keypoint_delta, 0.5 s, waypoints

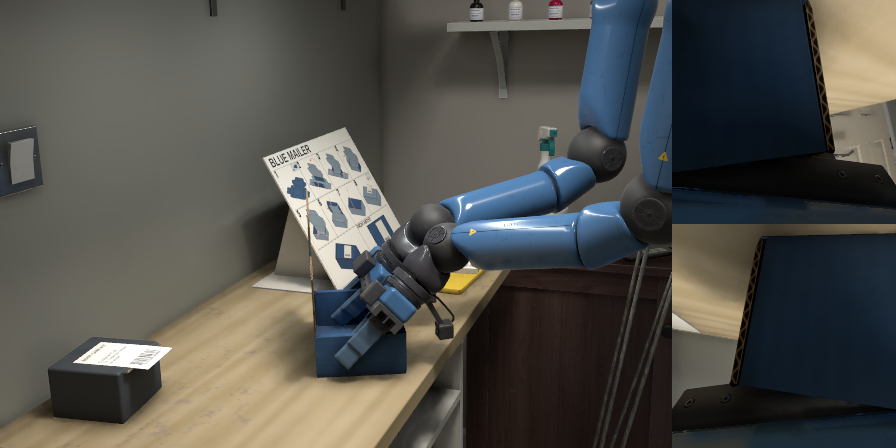R -9 515 1412, -70 70 15, 4 25 -97, 28. L -2 507 1198, -71 67 -21, 6 -25 -97, 24. Base. Camera 541, -1 25 97, 100 3 0

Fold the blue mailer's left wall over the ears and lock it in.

R500518505495496496494494505 L494523498504502498503501489 B500500500
